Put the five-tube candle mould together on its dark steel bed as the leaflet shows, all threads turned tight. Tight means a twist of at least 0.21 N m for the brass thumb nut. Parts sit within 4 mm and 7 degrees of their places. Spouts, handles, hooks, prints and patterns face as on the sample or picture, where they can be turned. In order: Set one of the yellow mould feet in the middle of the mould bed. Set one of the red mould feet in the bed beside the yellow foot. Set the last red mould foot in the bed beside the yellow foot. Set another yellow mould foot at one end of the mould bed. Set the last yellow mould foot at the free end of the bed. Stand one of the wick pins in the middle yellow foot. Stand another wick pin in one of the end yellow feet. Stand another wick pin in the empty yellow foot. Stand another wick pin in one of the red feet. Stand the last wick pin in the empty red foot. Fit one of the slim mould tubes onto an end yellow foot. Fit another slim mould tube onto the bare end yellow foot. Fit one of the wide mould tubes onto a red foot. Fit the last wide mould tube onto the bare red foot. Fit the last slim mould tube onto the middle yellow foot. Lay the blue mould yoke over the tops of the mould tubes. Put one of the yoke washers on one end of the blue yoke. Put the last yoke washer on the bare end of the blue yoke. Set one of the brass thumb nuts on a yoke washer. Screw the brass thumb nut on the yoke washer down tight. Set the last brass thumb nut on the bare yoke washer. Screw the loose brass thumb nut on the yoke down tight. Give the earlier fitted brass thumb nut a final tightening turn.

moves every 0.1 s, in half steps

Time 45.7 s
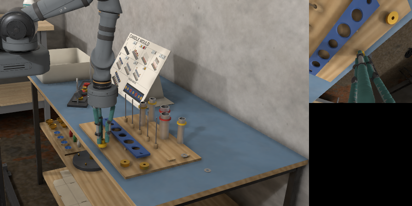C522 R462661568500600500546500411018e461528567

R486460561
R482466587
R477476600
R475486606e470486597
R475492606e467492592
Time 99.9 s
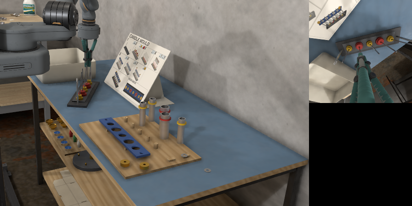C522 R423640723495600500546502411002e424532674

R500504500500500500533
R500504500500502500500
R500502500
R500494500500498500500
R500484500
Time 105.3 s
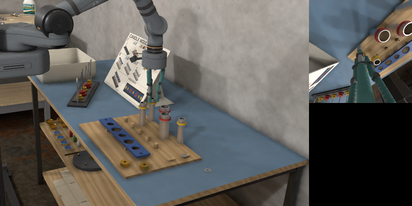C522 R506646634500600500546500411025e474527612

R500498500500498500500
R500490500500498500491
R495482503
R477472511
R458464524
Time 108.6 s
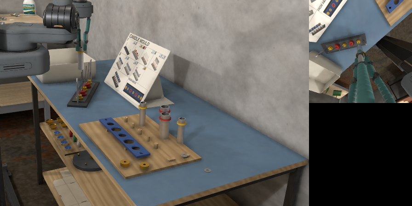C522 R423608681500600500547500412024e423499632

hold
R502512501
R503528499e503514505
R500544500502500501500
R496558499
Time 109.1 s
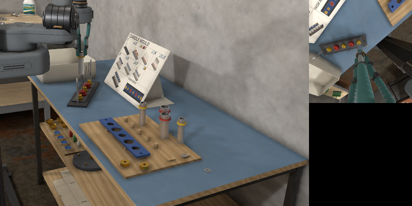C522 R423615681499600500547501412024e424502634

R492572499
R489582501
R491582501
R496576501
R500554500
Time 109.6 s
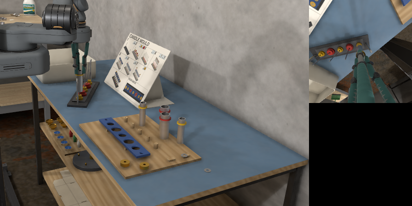C522 R421636680499600500547500412024e423512645

R500534500
R500522500
R500518500
R500514500
R500514500
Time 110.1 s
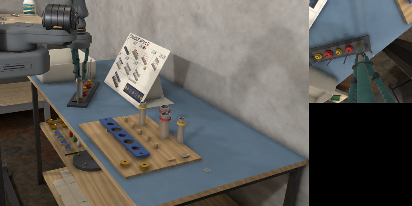C522 R421642681499600501547501412024e423517649

hold
hold
hold
R500502500500500500515
hold
hold
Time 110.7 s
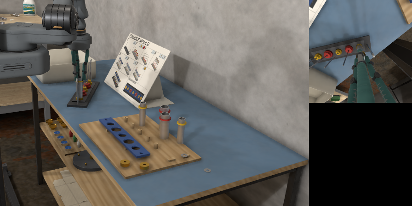C522 R421643680499600501547501412030e423518649

hold
hold
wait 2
R500498500
R500496500
R500486500
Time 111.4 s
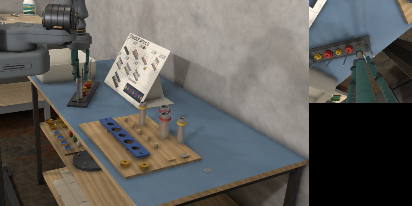C522 R421642681499600501547501412039e423517649

R502474501
R503458499
R503448497
R510454489
R523470480
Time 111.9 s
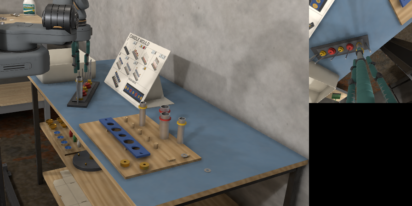C522 R422631680499600501547501412039e423510643

R546486463
R568496447
R578502435
R581504432
R583506433498500499500
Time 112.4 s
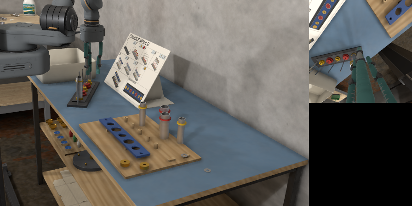C522 R440630666499600501547502412039e433507632

R583508435
R583508433e547506454
R583508433e545506452
R583508433e545510452
R583508433499502497500e544508456
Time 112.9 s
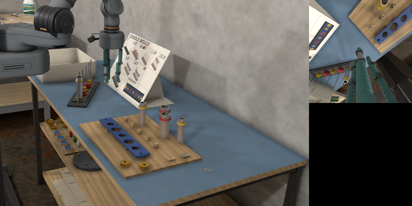C522 R463632648499600501547501412039e446509619

R583510433
R583510435
R583510435
R581512432
R575514439
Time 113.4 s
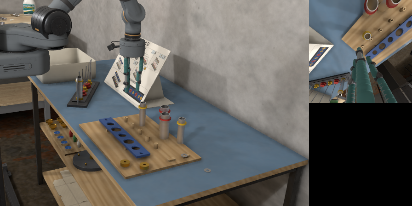C522 R485635630499600501547501411039e460512608

R566516448
R548514463499500497500
R527512477
R509508491
hold
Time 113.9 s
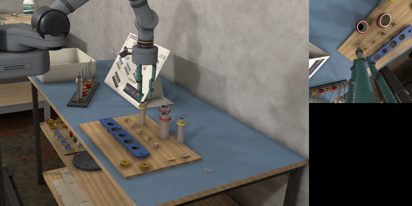C522 R496639621500600500547501411039e467516602

hold
hold
hold
hold
R502508501
R502518501
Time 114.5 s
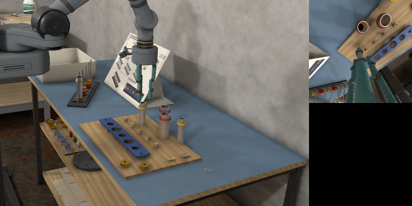C522 R496639621500600500547500411039e467517603

R502526501
R500530500
R500526500
R500520500
R500512500
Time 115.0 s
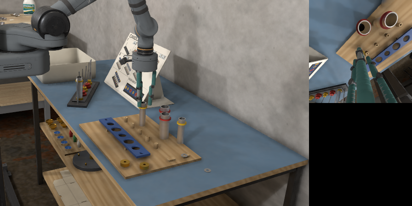C522 R497646621500600500547500412039e470521604

hold
hold
hold
R500500500500500500480
R500500500500502500500
hold
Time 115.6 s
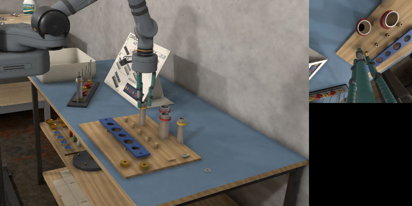C522 R497647621500600500546500411032e470522605

R500500500500500500500
R500500500500498500500
R500498500
R500488500
R496476505
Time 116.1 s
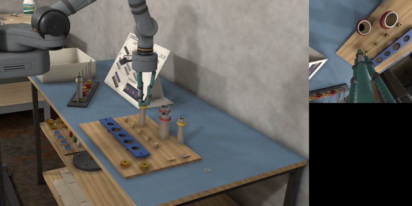C522 R497645621500600500546500411025e470521604

R485464525500500500490
R472456547
R458456568
R449460584
R445464589e457482547
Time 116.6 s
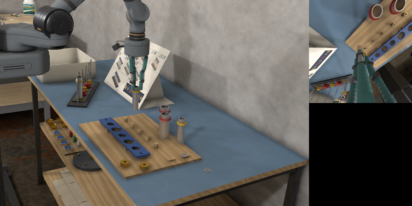C522 R486634637500600500547500411024e461513612

R444466591
R444468591
R444472593
R444472593
R444470591
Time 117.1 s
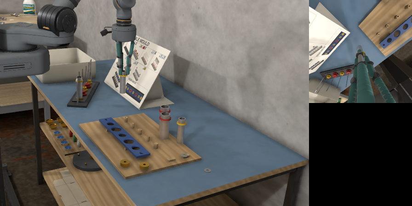C522 R471625662500600500546500411024e450509625

R444470591
R446472592
R446472594
R446472594
R444472591
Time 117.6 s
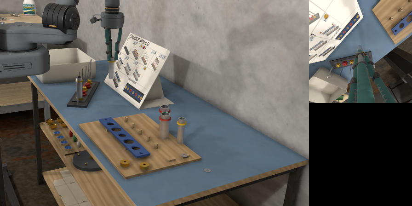C522 R456617687500600499547500411024e441509640

R444472591
R446470592500500500500
R444472593
R444472593
R444474593e466526565
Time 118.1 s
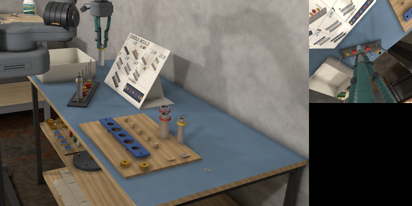C522 R441610712500600499547499411024e432512657

R446476594502500501500e468532565
R444478591
R448486588
R453494579
R467506554
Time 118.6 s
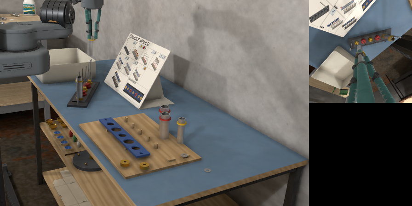C522 R426606735499600499547499412024e422521676

R484512530
R496510511
hold
hold
hold
hold
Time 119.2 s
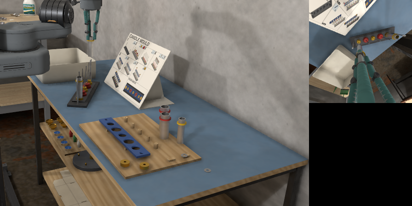C522 R425608737499600500547500412024e420524679

hold
R500512500
R498528499501500498500
R496546499
R494558500
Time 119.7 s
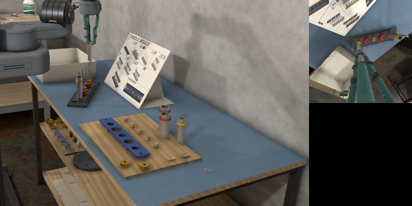C522 R425615737500600500547499412024e420526680

R492572497
R491582497
R492584497
R496576499
R498556499
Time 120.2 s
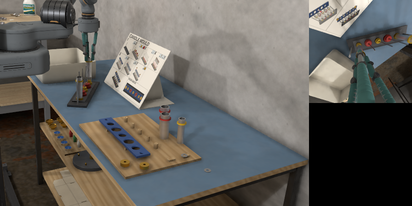C522 R423636737500600499546499411024e420536683

R500536500
R500522500
R500518500
R500516500
R500514500
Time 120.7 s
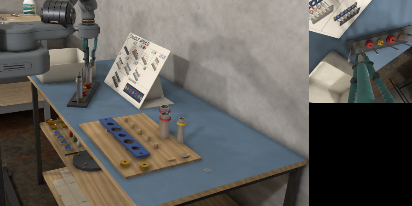C522 R423642737500600500546500411024e420540684

R500508500
hold
hold
R500502500500500500525
hold
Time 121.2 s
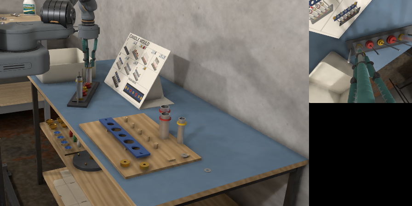C522 R423643737500600500546500411027e420541684

hold
hold
hold
hold
hold
R500498500
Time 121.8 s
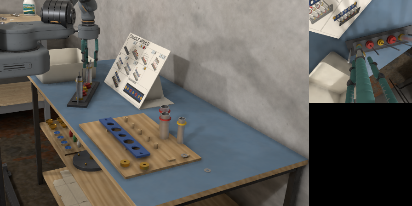C522 R423643736500600500546500411049e420541684

R500490500
R500480500
R500466500
R500448500
R504444493
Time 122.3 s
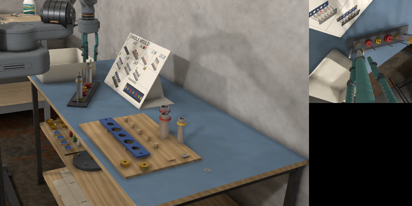C522 R423634737500600500547500411049e420536683

R515452482
R530466461e523474463
R548480438e536472449
R560490421
R564496414
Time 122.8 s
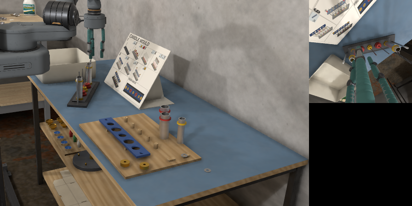C522 R434627722501600501546500411049e427527671

R564500414
R566504415
R566506415
R564508414
R564508414
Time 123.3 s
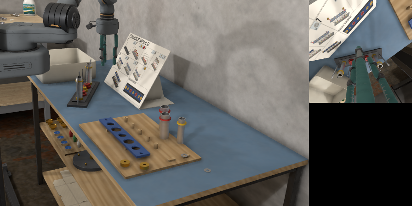C522 R452629699500600501546500411049e438520654

R564508414
R566506415
R566506415
R566506415
R564508414
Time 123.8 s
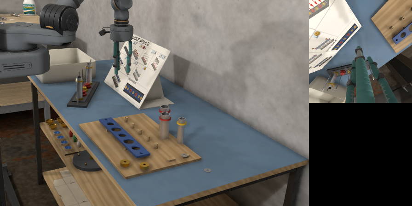C522 R469630678500600501546500411049e449516638

R564508414
R566506415
R566506415e536506442
R566506415
R564508414498498499500
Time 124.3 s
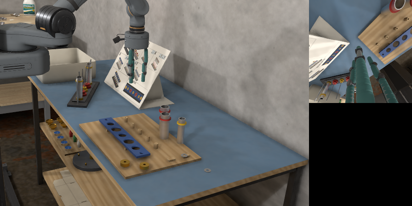C522 R488632652500600500547500412049e459516622

R566508415
R566508416
R564508414
R564508414
R566508415
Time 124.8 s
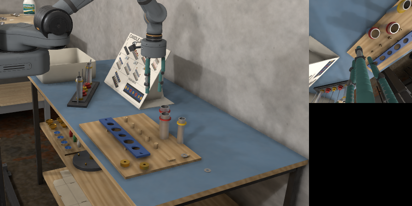C522 R506634629500600500547500412049e469519608

R563512420
R558514427
R545514441
R530514461
R515512482
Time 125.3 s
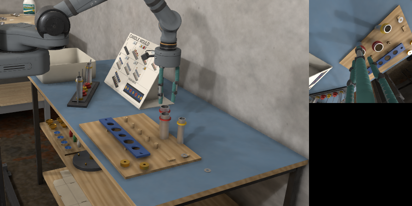C522 R518638613500600500547500412049e477524598

hold
hold
R500498500
hold
R500504500
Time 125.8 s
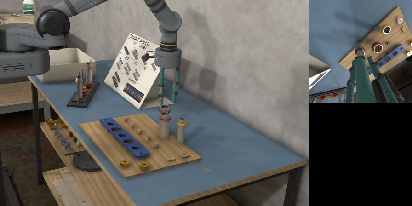C522 R519638613500600500547500412049e477524597

R500514500
R499522502
R499528502
R500528500
R500524500
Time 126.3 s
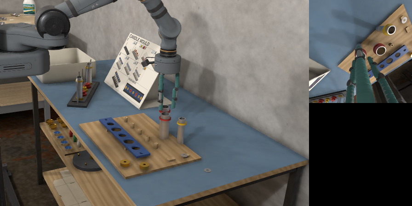C522 R519645613500600500547500412049e479528598

R500516500
hold
hold
hold
hold
R500500500500502500480
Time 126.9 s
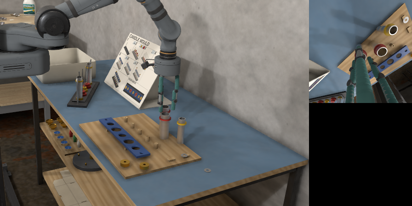C522 R519646613500600500547500412049e480529598

hold
hold
hold
hold
R500498500500498500500
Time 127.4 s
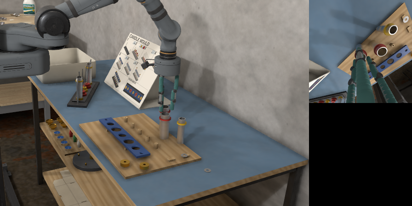C522 R519646613500600500547500411037e480529598

R497488501
R494478504
R477464518e476476503
R458456537
R439454551500500500490
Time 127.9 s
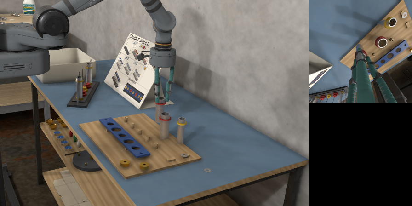C522 R512638619501600500547500412035e475523599

R424458563
R420464570
R418466570
R418468570
R418470570
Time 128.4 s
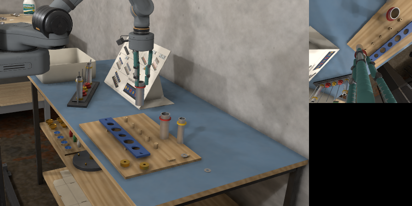C522 R490628637501600500547499412035e460512609

R417472572
R417472572
R417472572
R418472570
R418470570
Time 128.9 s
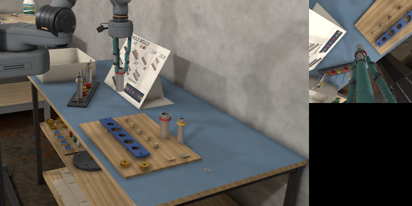C522 R468620656501600500547499412035e446505619

R418470570501500503500
R417470572e458496530
R417472572
R418472570499500502500
R418472570
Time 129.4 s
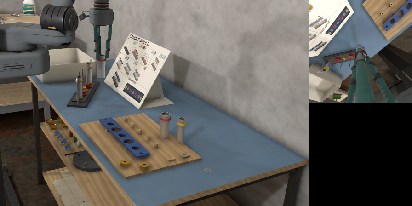C522 R445612675500600499547499412035e435503628

R417474572
R418474570
R424478565
R432484560
R449494544
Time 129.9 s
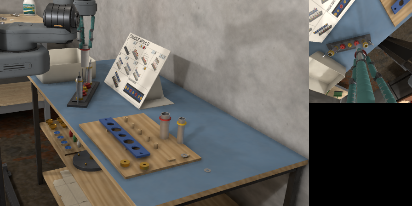C522 R424607692500600499547499412035e424504640

R470500526
R488502511
hold
R500500500
hold
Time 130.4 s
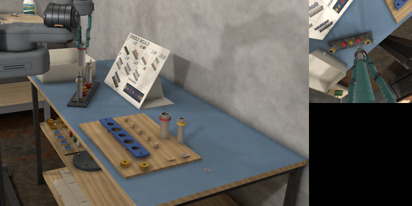C522 R422607695500600499547500412035e423504643

R500502500
R502512501502500501500
R504526501503500499500
R503544499
R500558500
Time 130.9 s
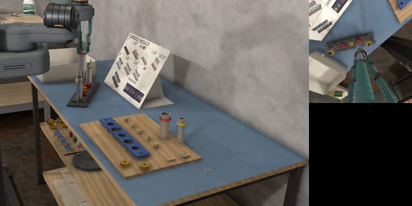C522 R422613695500600500547500412035e423506645

R497572501
R498582499
R500584500e501548528
R500576500
R500556500
